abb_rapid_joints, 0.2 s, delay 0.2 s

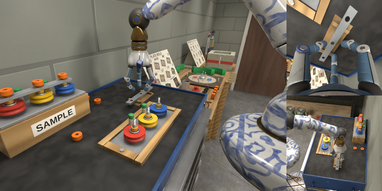R joints 19 35 32 90 -21 61 16, 562 26 51, 0 0 -100, 100 4 0, 43, tips 0 -30 146, 25 14 146, -25 15 147. Torso joints 574. Base. Camera 234 569 295, 45 -79 -41, -87 -50 1
MoveAbsJ [19.2,35.5,31.9,89.7,-20.6,61.0,16.0], vmax, fine, tool0;
g_MoveTo 42.8;
Set_thumb [0.0,-30.1,146.2];
Set_index [25.1,14.3,146.4];
Set_middle [-25.3,14.6,146.7];
Set_torso [574.4];
Set_base [0.0,0.0,0.0];

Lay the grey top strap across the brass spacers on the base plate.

MoveAbsJ [18.8,36.8,31.0,91.1,-21.4,58.2,16.6], vmax, fine, tool0;
g_MoveTo 50.4;
Set_thumb [0.0,-33.5,146.2];
Set_index [28.7,16.2,146.3];
Set_middle [-28.9,16.5,146.6];
Set_base [0.0,0.2,0.0];
